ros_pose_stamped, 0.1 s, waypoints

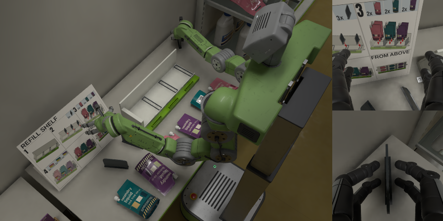R 702 -470 857, 45 -47 -76, -73 -68 -1, 25, tips 18 -21 146, 18 21 146, -18 21 146, -18 -21 146. L 580 333 1005, 69 -16 -71, -23 -97 0, 126, tips 18 74 147, 18 -74 147, -18 -74 147, -18 74 147. Base. Camera -117 758 2195, 34 -45 -83, -80 -60 0
right_pose: {position: {x: 0.7016, y: -0.4698, z: 0.8571}, orientation: {x: 0.861, y: -0.374, z: 0.317, w: 0.135}}
right_gripper: {position: 0.0255}
right_thumb: {thumb_x: 0.0184, thumb_y: -0.0207, thumb_z: 0.1464}
right_index: {index_x: 0.0184, index_y: 0.0208, index_z: 0.1461}
right_middle: {middle_x: -0.0184, middle_y: 0.0209, middle_z: 0.1461}
right_ring: {ring_x: -0.0184, ring_y: -0.0207, ring_z: 0.1461}
left_pose: {position: {x: 0.5802, y: 0.3333, z: 1.0053}, orientation: {x: 0.918, y: -0.109, z: 0.379, w: 0.044}}
left_gripper: {position: 0.1261}
left_thumb: {thumb_x: 0.0184, thumb_y: 0.0740, thumb_z: 0.1466}
left_index: {index_x: 0.0184, index_y: -0.0740, index_z: 0.1466}
left_middle: {middle_x: -0.0184, middle_y: -0.0740, middle_z: 0.1466}
left_ring: {ring_x: -0.0184, ring_y: 0.0740, ring_z: 0.1466}
base: {forward: 0.0000, left: 0.0000, turn_left: 0.000}

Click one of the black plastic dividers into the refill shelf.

right_pose: {position: {x: 0.7015, y: -0.4699, z: 0.8576}, orientation: {x: 0.861, y: -0.374, z: 0.317, w: 0.135}}
right_gripper: {position: 0.0188}
right_thumb: {thumb_x: 0.0184, thumb_y: -0.0168, thumb_z: 0.1464}
right_index: {index_x: 0.0184, index_y: 0.0183, index_z: 0.1461}
right_middle: {middle_x: -0.0184, middle_y: 0.0184, middle_z: 0.1461}
right_ring: {ring_x: -0.0184, ring_y: -0.0183, ring_z: 0.1461}
left_pose: {position: {x: 0.5808, y: 0.3335, z: 1.0055}, orientation: {x: 0.918, y: -0.109, z: 0.378, w: 0.046}}
left_index: {index_x: 0.0184, index_y: -0.0741, index_z: 0.1465}
left_middle: {middle_x: -0.0184, middle_y: -0.0741, middle_z: 0.1465}
left_ring: {ring_x: -0.0184, ring_y: 0.0741, ring_z: 0.1465}
base: {forward: -0.0002, left: -0.0001, turn_left: 0.000}
